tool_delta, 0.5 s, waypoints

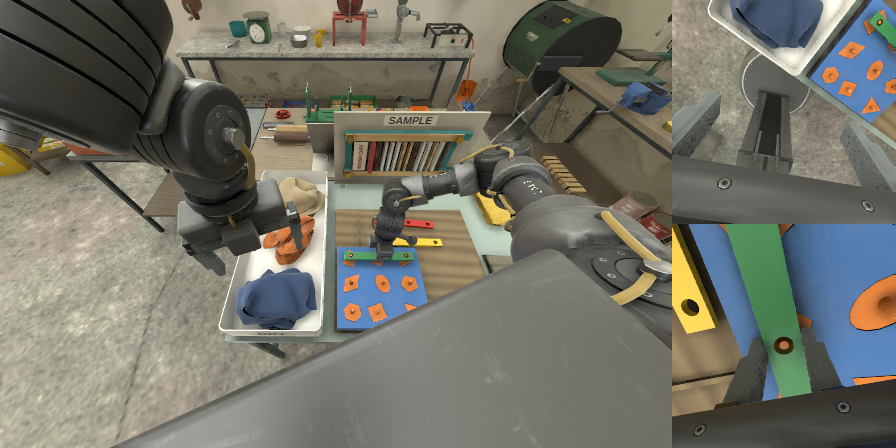R 154 721 383, 0 100 0, 0 0 -100, 32. L -118 308 166, 0 100 0, 93 0 38, 110. Camera 789, 0 81 59, 100 0 0

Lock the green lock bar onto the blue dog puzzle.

R500500515500500500492 L500500500
